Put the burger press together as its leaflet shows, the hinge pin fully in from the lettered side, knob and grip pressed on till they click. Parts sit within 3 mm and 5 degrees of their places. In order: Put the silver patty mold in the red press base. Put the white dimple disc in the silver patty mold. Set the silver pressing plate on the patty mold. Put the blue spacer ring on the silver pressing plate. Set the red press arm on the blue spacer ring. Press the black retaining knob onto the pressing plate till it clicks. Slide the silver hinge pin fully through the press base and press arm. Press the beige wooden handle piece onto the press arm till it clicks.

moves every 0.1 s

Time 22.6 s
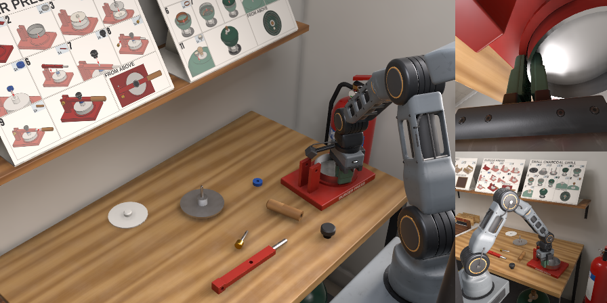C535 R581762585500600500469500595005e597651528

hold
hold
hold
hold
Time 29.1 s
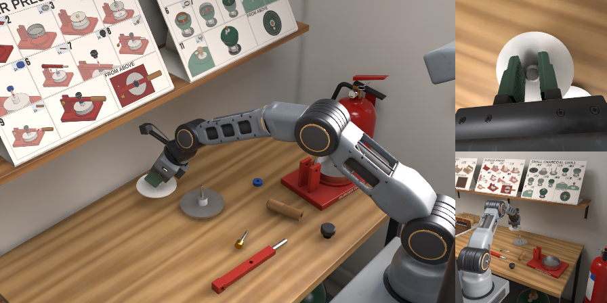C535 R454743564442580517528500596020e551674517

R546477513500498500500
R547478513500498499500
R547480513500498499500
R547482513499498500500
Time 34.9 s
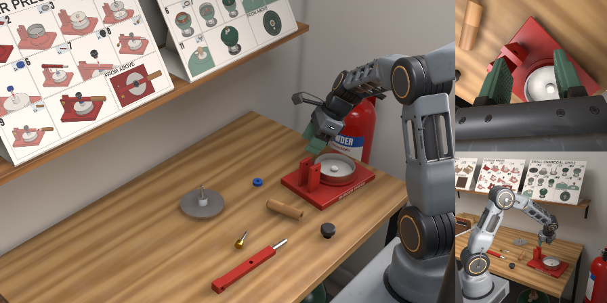C535 R557737592455589499496499600054e598648523

R454495484500490491500
R454498484501490491500
R454500485502491491500
R454503485502491491500
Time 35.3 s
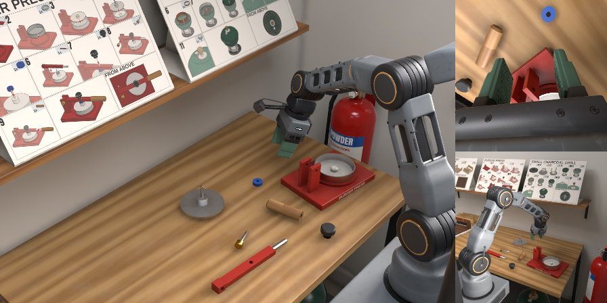C535 R536735585469595495482499598054e589650522

R454505485502490491500
R454507485502490491500
R454508486502491492500
R455510486503491492500
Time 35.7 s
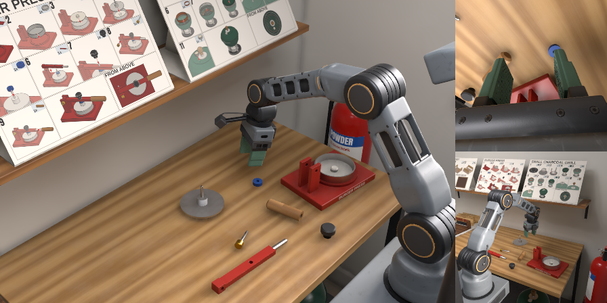C535 R513739578484599494466500594054e576656523

R456511486503491492500
R455513486503492493500
R456515487503492493500
R462516488503493494500
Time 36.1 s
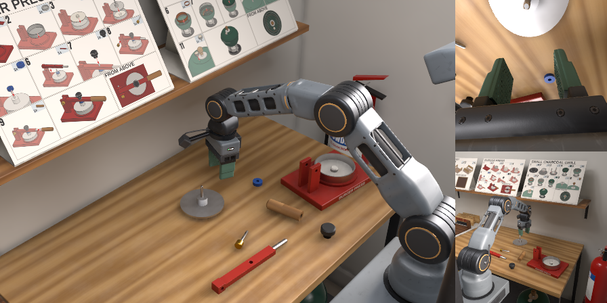C535 R496744573495600497455500589054e561666524

R469516490503495496500
R479515493502497498500
R488513496501498499500
R495507499
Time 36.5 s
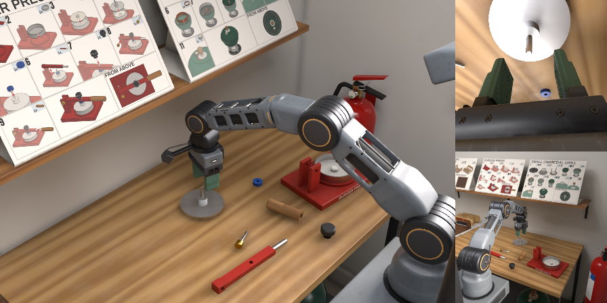C535 R486751569500600500450500587054e553675524

hold
hold
R498511498
R496522497
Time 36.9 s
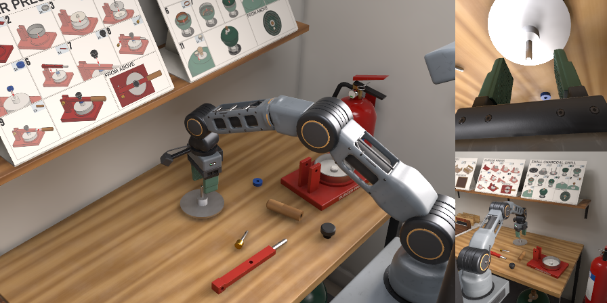C535 R485754569500600500450500587054e553676524

R495527497
R495525498
R496521498
R497517498
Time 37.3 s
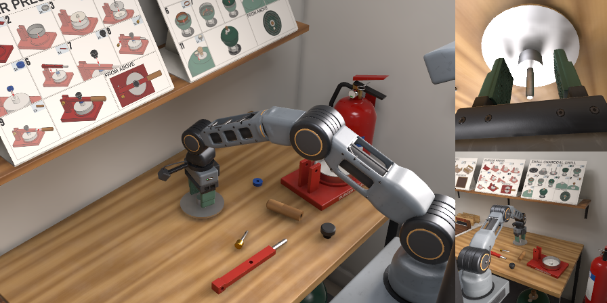C535 R483764568500600500450500587054e549682525

R499509499
R500503500
hold
R500500500500500500460
R500500500500500500460
R500500500500500500460
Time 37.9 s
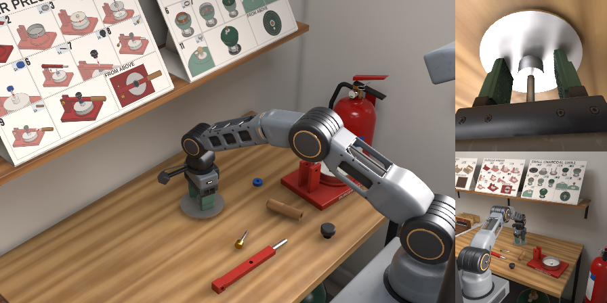C535 R483766567500600500450500587054e549683525

hold
R500499500500500500460
R500499500500500500464
hold
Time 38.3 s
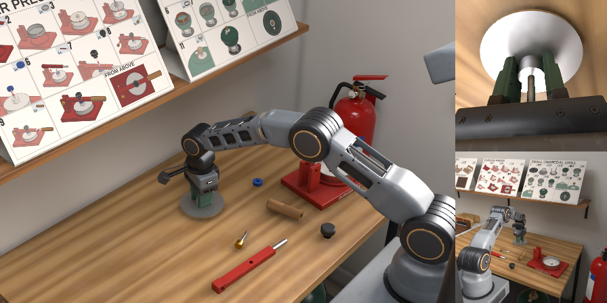C535 R483766567500600500450500587029e549683525

hold
hold
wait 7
R501489501
R504478501
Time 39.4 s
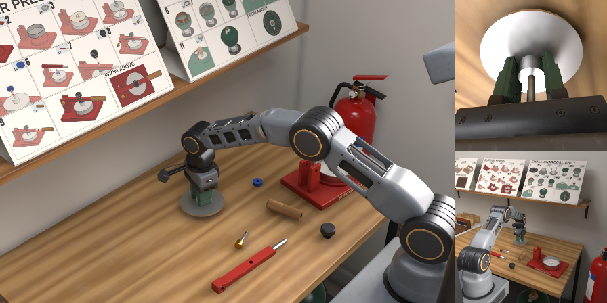C535 R483763568500600500450500587029e549682525

R514467504
R526462508
R535462512
R540466513
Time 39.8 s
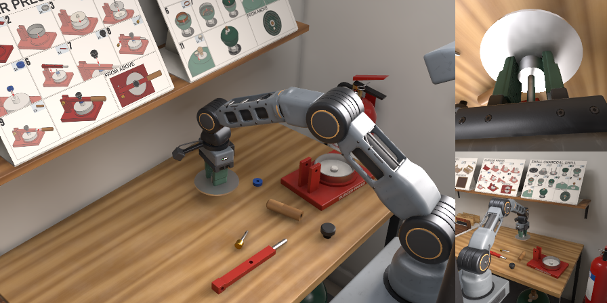C535 R495748572500600500450500587029e557670524

R544470513
R546473514
R548477515
R549479516
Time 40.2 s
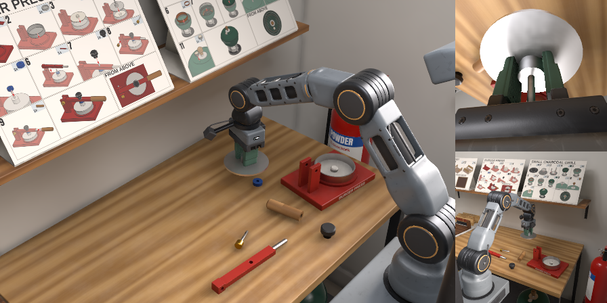C535 R513738577500600500450500587029e571658522

R550482516
R550484516500500499500
R550487517
R551489517
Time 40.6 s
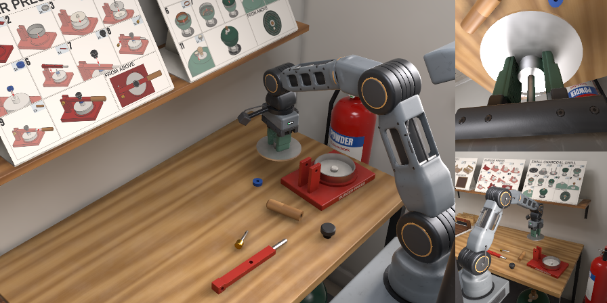C535 R537731585500600500450500587029e583651521

R552493517
R552497517
R551503517
R550510516
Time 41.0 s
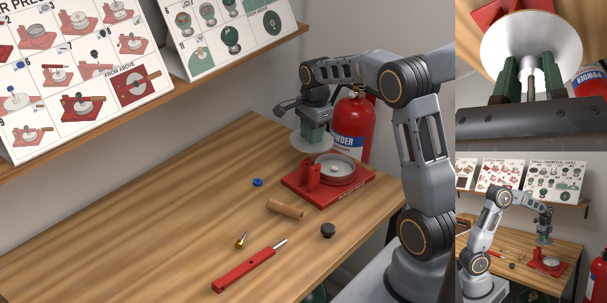C535 R560731592501600500450500587029e592648521

R547520515
R541528514
R529534510
R518535506
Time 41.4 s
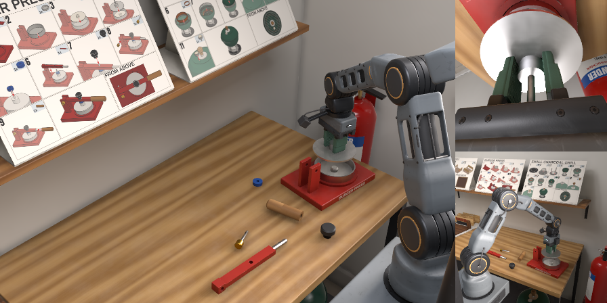C535 R575742597501600500450500587029e596650526

R508529503
R503520501
R501509500
hold
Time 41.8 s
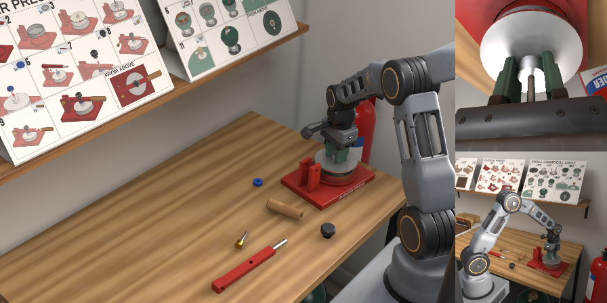C535 R577752598501600500450500587029e596653531

hold
R499501500
R498504500
R499506500
R500505500
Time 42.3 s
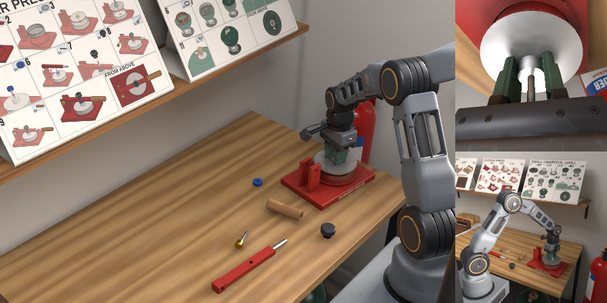C535 R577753598501600500450500587029e595654532

R500504500
R500504500
hold
hold
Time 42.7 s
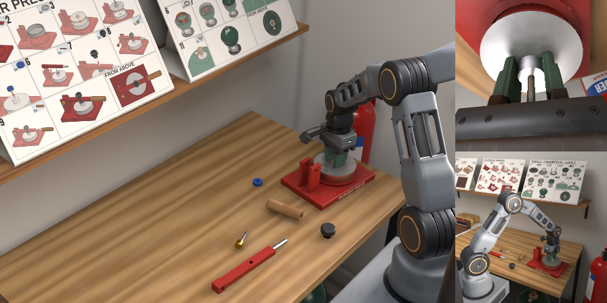C535 R577755598501600500450500587029e595655532

hold
R500500500500500500516
hold
hold
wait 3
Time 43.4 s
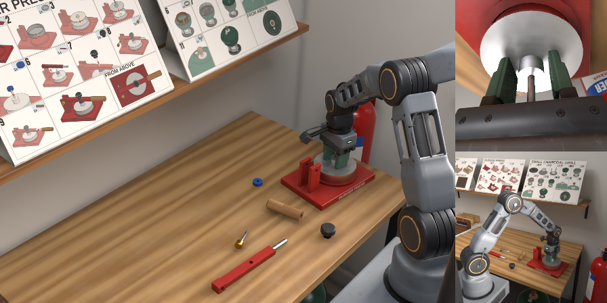C535 R577755598501600500450500587041e595655532

R500499499
R500492499
R500484500
R500477500
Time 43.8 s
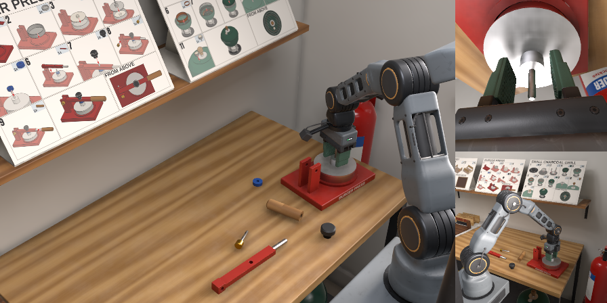C535 R577753598501600500450500587045e596653531

R499473500
R495470499
R489470499500499500507
R476476498500497500500
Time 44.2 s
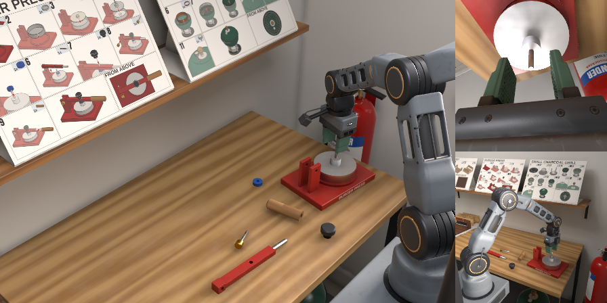C535 R574739598501600501450500586045e596650526

R462484496500496500500
R453495495500496500500
R451503495500496500500
R452510495499495500500
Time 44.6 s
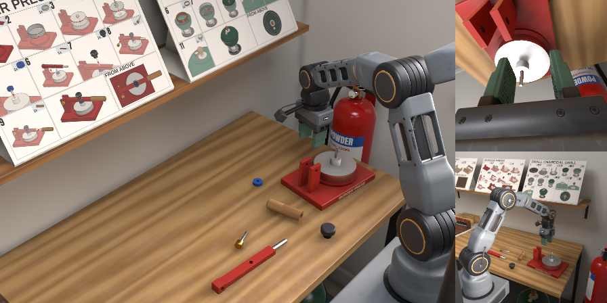C535 R556736596501600501445500583045e589652526

R452514495499495501500
R454519495500495501500
R456523495500495501500
R459528496500495501500
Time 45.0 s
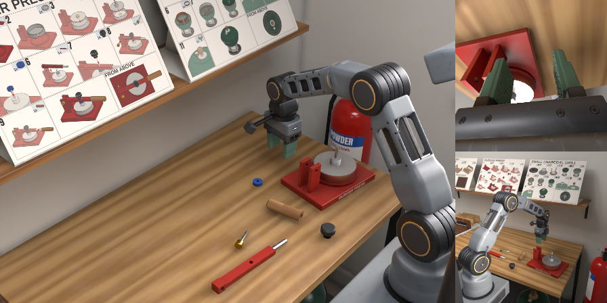C535 R535744593501600500438500579052e579659530

R463532497500496501500
R472533497500497501500
R482531498500497500500
R491525499
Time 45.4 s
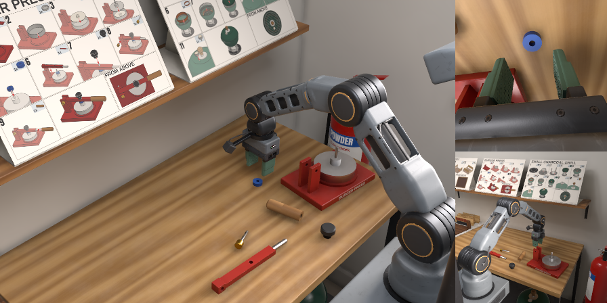C535 R522758592501600500434501575052e570668534

R496518500
R499509500
R500503500
hold
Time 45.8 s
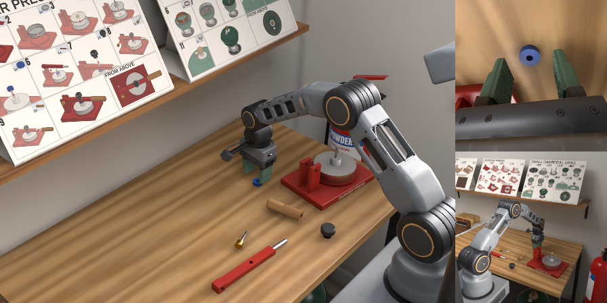C535 R521763592500600500434500575052e568670535

hold
R501507499
R501514498
R500515499
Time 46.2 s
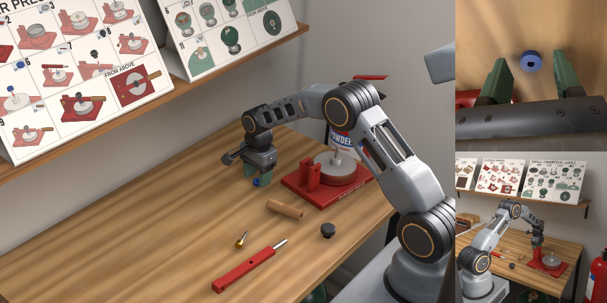C535 R522767591500600500434500575052e568671536

R500511500
R500506500
hold
hold
R500500500500499500460
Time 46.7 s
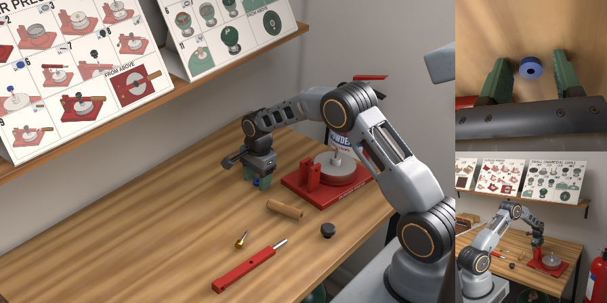C535 R522769591500600500434500575052e567673536

R500500500500499500460
R500500500500500500460
hold
R500499500500500500460
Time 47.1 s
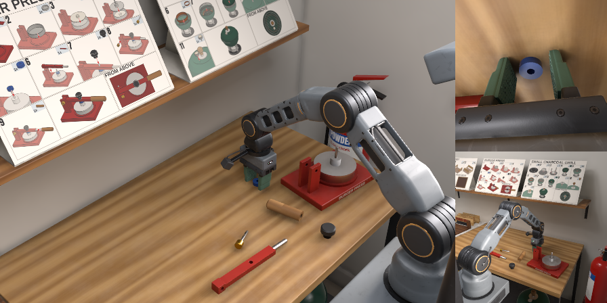C535 R522769591500600500433500574040e567673537

R500499500500500500460
hold
hold
hold
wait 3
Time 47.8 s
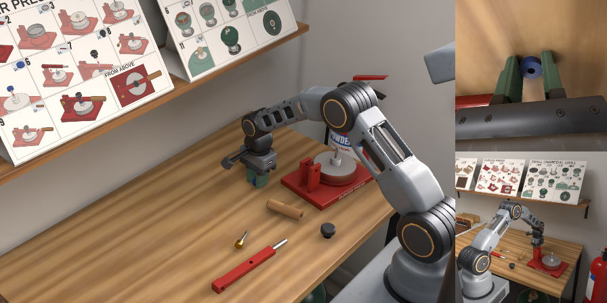C535 R522769591500600500433500574026e567673536

R501491500
R502480500
R508468501
R516462502
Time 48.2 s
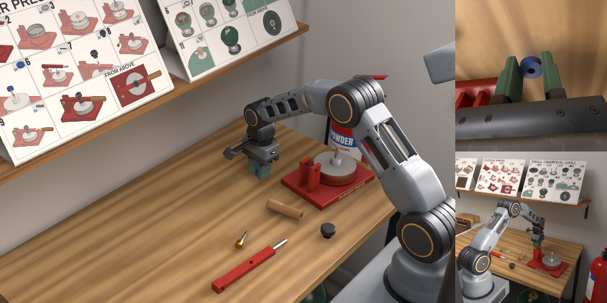C535 R523761592500600500433500574026e569668534

R526461503
R534464504500500500500
R540469505
R544473505
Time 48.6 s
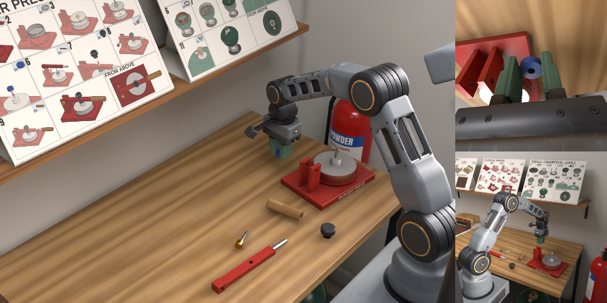C535 R540744594500600500433500574026e580658530

R546479505
R548483505
R550487506
R550491506
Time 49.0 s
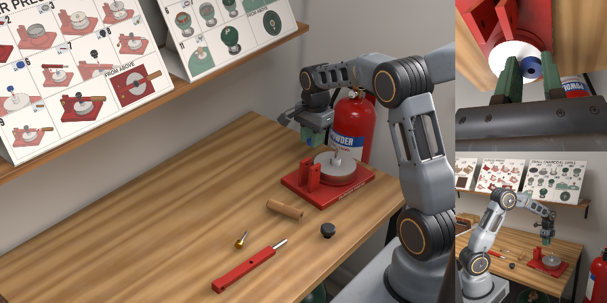C535 R561736596500600500433500574026e591651526

R545497505
R538501505
R527506504
R516509502
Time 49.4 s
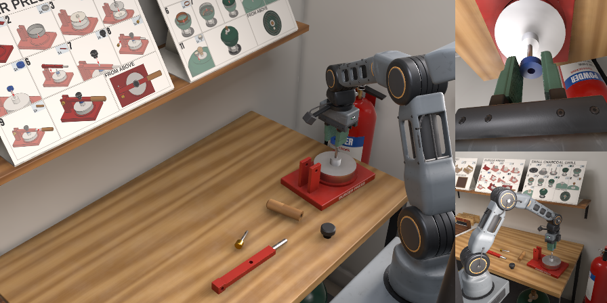C535 R576738598500600500433500574026e597649525

R506507501
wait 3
R500500500
hold
R500501500
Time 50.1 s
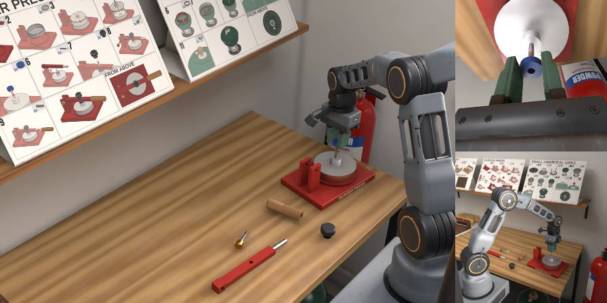C535 R577739598500600500433500574026e597650526

hold
hold
hold
R500503500
R500506500
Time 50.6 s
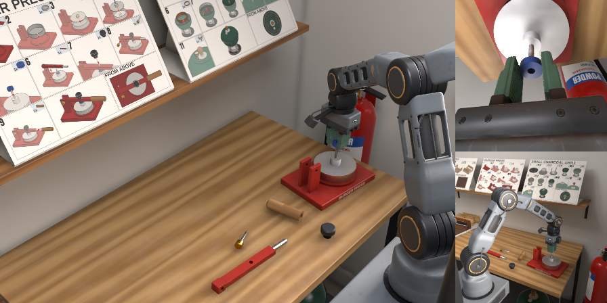C535 R577740598500600500433500574026e597650526

R500507500
R500506500
R500508500
R500510500
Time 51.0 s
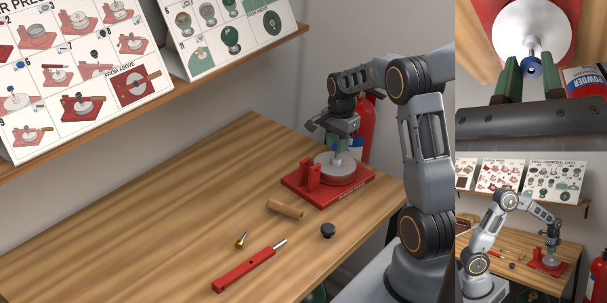C535 R577744598501600500433500574026e597651527

R500512501
R500512500
R501512500
R500511500
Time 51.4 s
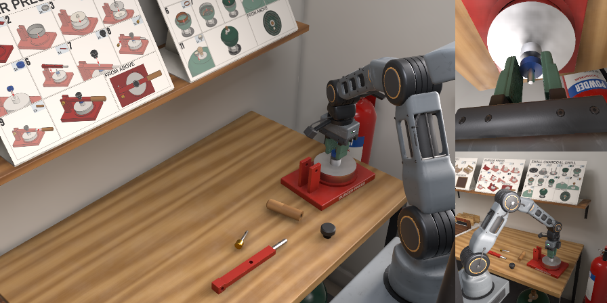C535 R577749598500600500433500574026e596652529

R500508500
R500505500
hold
R500501500
hold
hold
R500501500500500500516
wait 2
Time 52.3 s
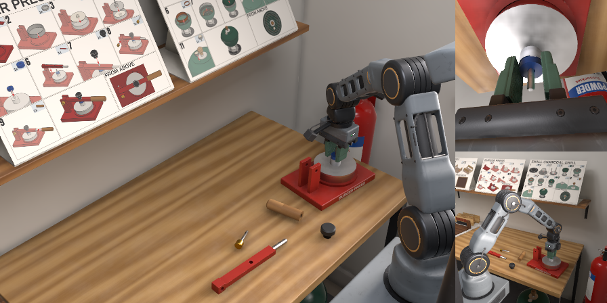C535 R577751598501600500433500574026e596653530

hold
hold
hold
hold
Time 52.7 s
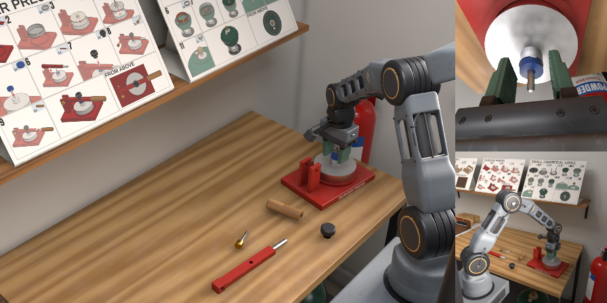C535 R577751598501600500433500574042e596653531

hold
R500495500
R500487500
R500478499
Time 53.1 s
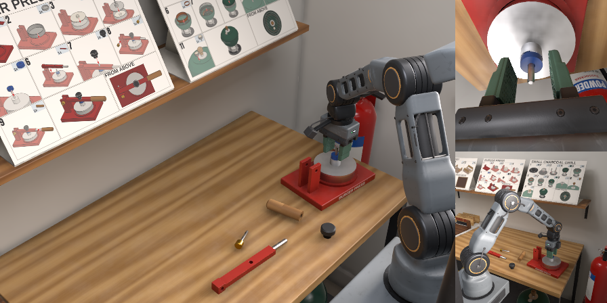C535 R577747598500600500433500574042e596652529

R499471498
R494470492500500500505
R485475480
R477483468
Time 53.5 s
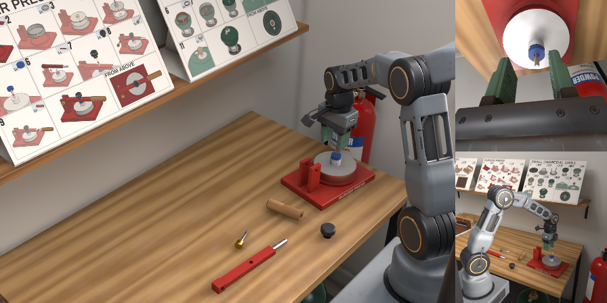C535 R572735592500600500433500574043e597648522

R473491461
R471498458500499501500
R470503457499499501500
R469506457
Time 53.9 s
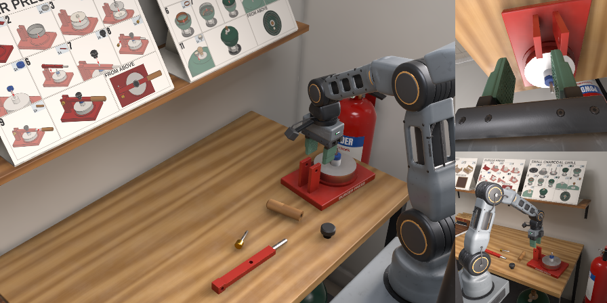C535 R559735574500600500432500574047e596643510

R469508457
R470509458
R470510458
R470512458499499501500
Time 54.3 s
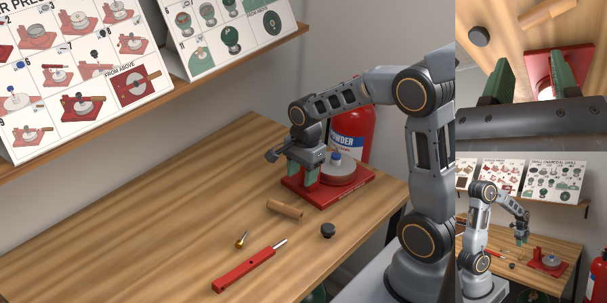C535 R548738557500600500432500574047e595642503

R470514458
R471515458
R470515459
R470516459
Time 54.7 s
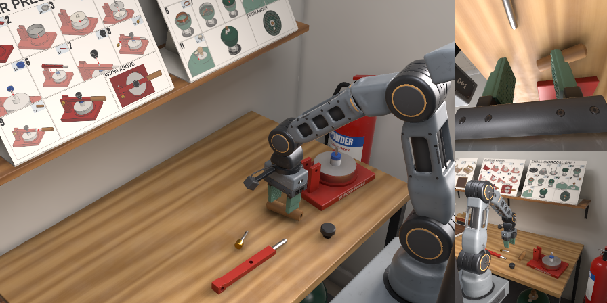C535 R533745537499600500432500573047e590642500

R471517459499499500500
R471519460
R471520461
R473521463
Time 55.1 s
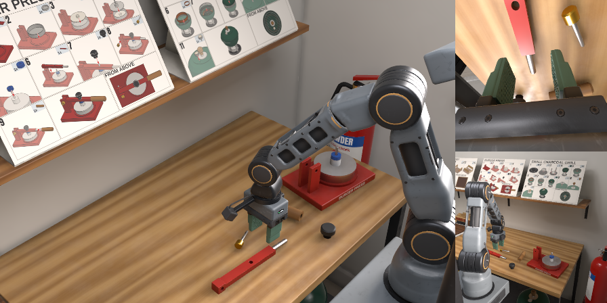C535 R521753519499600499431500573047e581645498

R476521468
R482519476
R488517485
R494512493
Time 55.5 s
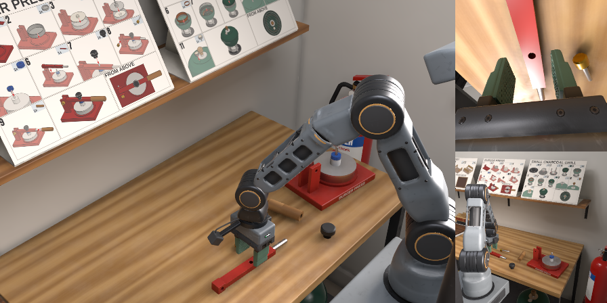C535 R514761510499600499431500573047e572649496

hold
R499501500
R500500500500500501500
hold
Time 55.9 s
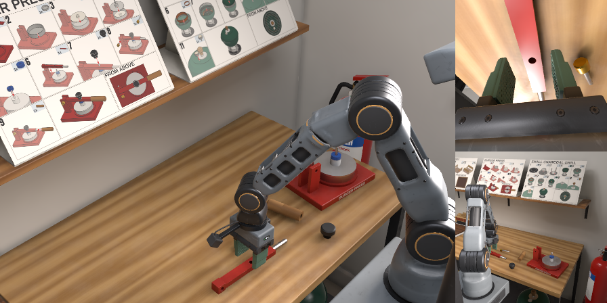C535 R514762509498600499431500573047e571649496

hold
R498508500
R497515499
R498516499
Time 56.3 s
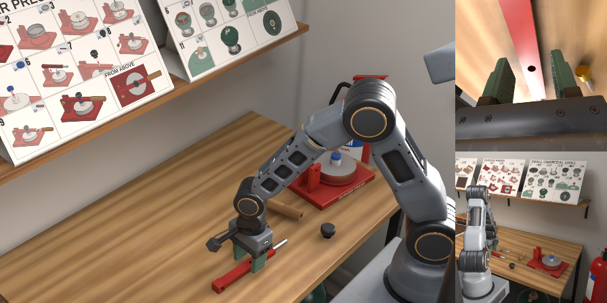C535 R513766509498600499431500573047e568651497

R500512500
R501507500
hold
hold
R500500500500500500460
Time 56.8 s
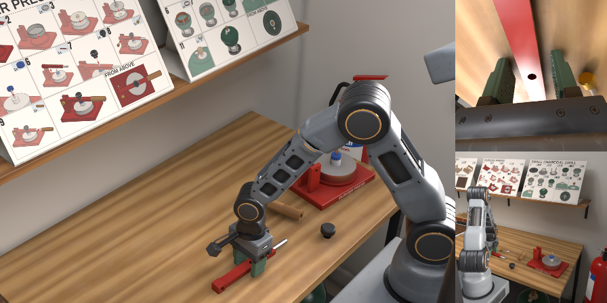C535 R513768509498600499431500573047e566652497

R500500500500500500460
R500500500500500500460
hold
hold
R500500500500500500460
